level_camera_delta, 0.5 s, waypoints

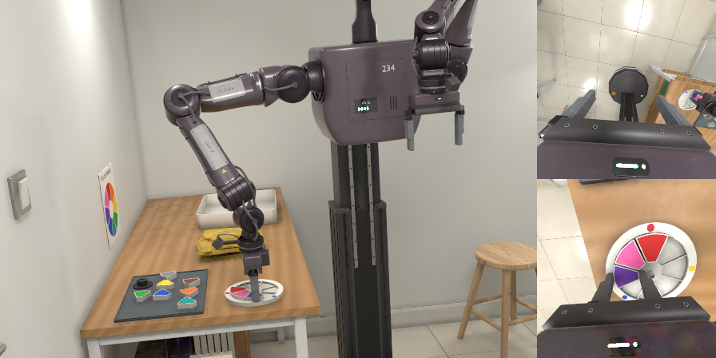R -89 654 1520, 0 100 0, -5 0 100, 46. L 376 276 1449, 0 100 0, -99 0 -16, 110. Base. Camera 678, -2 22 97, 100 8 0

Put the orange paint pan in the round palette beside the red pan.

R499476501500500500505 L500500500500500500500
